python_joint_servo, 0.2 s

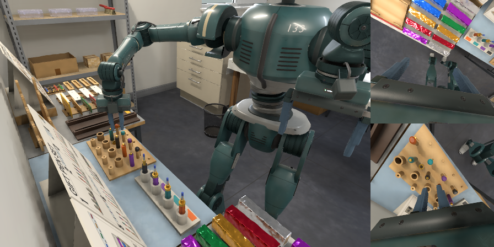R joints 51 80 -66 107 -101 77 -18, 381 -419 898, 1 0 -100, -70 71 -1, 23. L joints 107 54 -91 121 -75 96 -112, 371 200 1101, 0 0 -100, 0 -100 0, 110. Torso joints 439. Base. Camera 837 224 1355, -70 -51 -51, -60 80 2
right.servo_j([0.882, 1.399, -1.157, 1.867, -1.764, 1.342, -0.315])
right.gripper.move(0.023)
left.servo_j([1.872, 0.943, -1.588, 2.108, -1.302, 1.673, -1.962])
left.gripper.move(0.110)
torso.move(0.439)
base.move(0.000, 0.000, 0.000)

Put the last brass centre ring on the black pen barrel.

right.servo_j([0.828, 1.458, -1.166, 1.807, -1.737, 1.259, -0.161])
